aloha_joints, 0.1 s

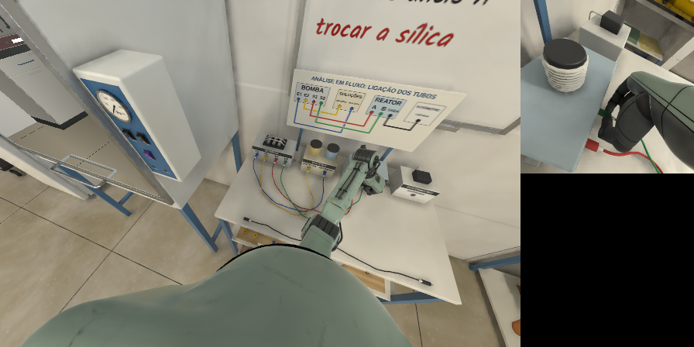R joints 19 38 70 -24 -90 75, 724 -290 34, 22 14 -97, -5 -99 -15, 0, tips 22 42 128, 25 67 131, 8 54 76, -14 52 68. Torso joints 583. Base. Camera 100 25 756, 58 21 -79, 34 -94 0
[0.328, 0.659, 1.229, -0.425, -1.564, 1.315, 0.00, 0.022, 0.042, 0.128, 0.025, 0.067, 0.131, 0.008, 0.054, 0.076, -0.014, 0.052, 0.068, 0.583, 0.000, 0.000, 0.000]

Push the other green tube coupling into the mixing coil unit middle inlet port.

[0.326, 0.676, 1.198, -0.426, -1.553, 1.322, 0.00, 0.027, 0.068, 0.112, 0.030, 0.043, 0.113, 0.008, 0.054, 0.075, -0.014, 0.052, 0.068, 0.583, 0.000, 0.000, 0.000]
